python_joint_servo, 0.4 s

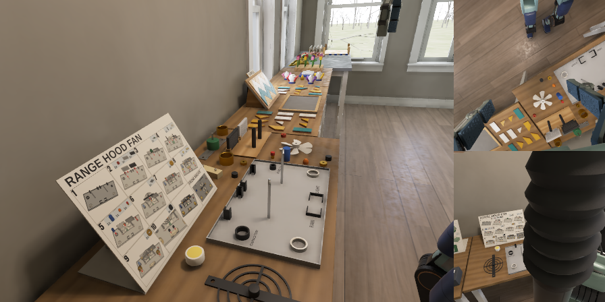R joints 23 5 -10 100 1 75 -33, 377 -219 456, 0 0 -100, 0 100 0, 138. Torso joints 441. Base. Camera 184 842 535, 57 -70 -44, -79 -61 -5
arm.servo_j([0.406, 0.081, -0.168, 1.749, 0.014, 1.313, -0.577])
arm.gripper.move(0.138)
torso.move(0.441)
base.move(0.000, 0.000, 0.000)

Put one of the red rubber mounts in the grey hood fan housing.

arm.servo_j([0.325, 0.187, -0.102, 1.632, 0.004, 1.325, -0.546])
